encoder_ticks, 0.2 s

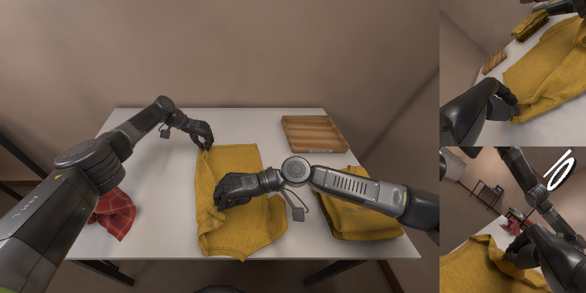R joints 62 47 -82 109 126 -36 -71, 354 -4 853, -6 51 -86, -9 85 52, 0, tips 14 38 125, 21 49 125, 4 47 125, -12 47 122, -28 49 109. L joints 77 10 -76 26 121 -70 -85, 625 57 811, 0 -17 -98, -4 98 -17, 0, tips 15 -39 125, 21 -54 126, 6 -52 127, -13 -47 122, -28 -49 109. Torso joints 259. Base. Head 0 42. Camera 112 -1 1349, 69 0 -72, 0 -100 0
2754,2579,1120,3291,3486,1641,1244,0,14,38,125,21,49,125,4,47,125,-12,47,122,-28,49,109,2924,2158,1183,2348,3419,1253,1082,0,15,-39,125,21,-54,126,6,-52,127,-13,-47,122,-28,-49,109,259,0,0,2048,2048,2525

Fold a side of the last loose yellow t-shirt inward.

2826,2580,1040,3356,3408,1731,1365,0,21,80,100,18,25,113,5,35,119,-12,47,122,-28,49,109,2925,2161,1183,2354,3419,1254,1085,0,21,-83,100,19,-30,114,5,-37,119,-13,-47,122,-28,-49,109,258,0,0,2048,2046,2525
